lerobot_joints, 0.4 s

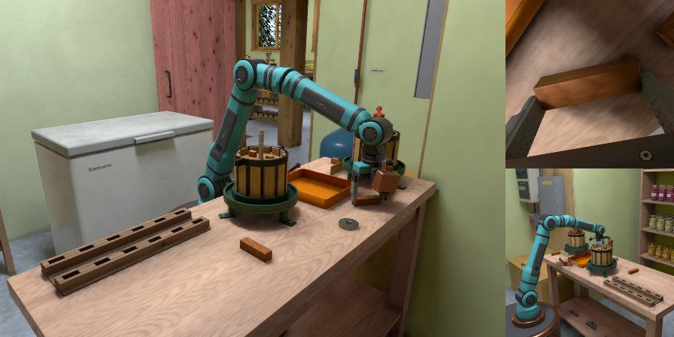R joints -51 19 91 0 69 36, 546 599 30, 0 0 -100, -27 96 0, 93. Base. Camera 1661 273 500, -95 -5 -32, -6 100 0
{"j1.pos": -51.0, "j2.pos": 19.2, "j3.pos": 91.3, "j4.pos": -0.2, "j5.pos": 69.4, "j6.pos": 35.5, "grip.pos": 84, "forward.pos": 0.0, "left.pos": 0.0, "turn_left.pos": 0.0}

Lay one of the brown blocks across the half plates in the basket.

{"j1.pos": -50.7, "j2.pos": 18.3, "j3.pos": 89.7, "j4.pos": -0.2, "j5.pos": 72.0, "j6.pos": 36.2, "grip.pos": 75, "forward.pos": 0.0, "left.pos": 0.0, "turn_left.pos": 0.0}
